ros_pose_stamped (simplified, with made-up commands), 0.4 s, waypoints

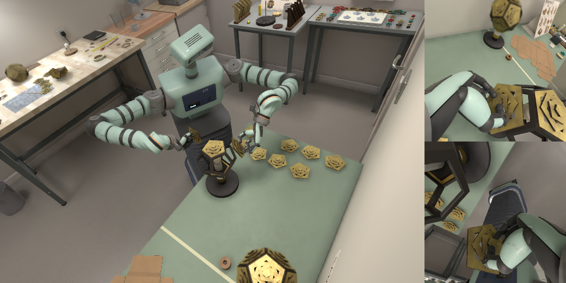R 397 -134 197, -35 93 -9, -18 -16 -97, 8, tips 14 24 90, 15 53 91, 5 37 56. L 582 7 229, -28 -85 -45, -84 -1 55, 7, tips 15 -24 91, 15 -52 91, 5 -37 56. Base. Camera 1139 -232 927, -67 16 -73, 39 91 -16
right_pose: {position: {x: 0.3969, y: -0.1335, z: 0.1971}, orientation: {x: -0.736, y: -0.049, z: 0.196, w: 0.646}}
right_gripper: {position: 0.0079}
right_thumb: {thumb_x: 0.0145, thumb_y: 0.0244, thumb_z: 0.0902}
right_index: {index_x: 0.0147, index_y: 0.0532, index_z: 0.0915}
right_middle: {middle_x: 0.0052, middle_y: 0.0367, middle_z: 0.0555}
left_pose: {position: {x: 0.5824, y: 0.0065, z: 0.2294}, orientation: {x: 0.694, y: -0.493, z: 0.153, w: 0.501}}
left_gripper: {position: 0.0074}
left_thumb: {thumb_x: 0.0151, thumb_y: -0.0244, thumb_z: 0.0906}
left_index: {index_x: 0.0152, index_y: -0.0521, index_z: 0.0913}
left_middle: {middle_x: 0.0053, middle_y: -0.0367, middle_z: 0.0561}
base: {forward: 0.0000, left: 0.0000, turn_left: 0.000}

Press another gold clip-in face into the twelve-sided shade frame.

right_pose: {position: {x: 0.4238, y: -0.1781, z: 0.1748}, orientation: {x: -0.613, y: 0.120, z: 0.236, w: 0.745}}
right_gripper: {position: 0.0000}
right_thumb: {thumb_x: 0.0146, thumb_y: 0.0273, thumb_z: 0.0891}
right_index: {index_x: 0.0153, index_y: 0.0511, index_z: 0.0905}
right_middle: {middle_x: 0.0052, middle_y: 0.0367, middle_z: 0.0563}
left_pose: {position: {x: 0.5829, y: 0.0066, z: 0.2287}, orientation: {x: 0.694, y: -0.493, z: 0.153, w: 0.501}}
left_gripper: {position: 0.0000}
left_thumb: {thumb_x: 0.0146, thumb_y: -0.0269, thumb_z: 0.0896}
left_index: {index_x: 0.0158, index_y: -0.0485, index_z: 0.0896}
left_middle: {middle_x: 0.0052, middle_y: -0.0367, middle_z: 0.0560}
